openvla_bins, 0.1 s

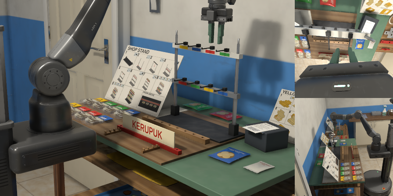R 258 -219 1721, -1 96 26, 75 18 -64, 27. Base. Camera 617, 1 -97 -26

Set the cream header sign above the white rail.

113 129 124 128 115 124 57 128 128 128
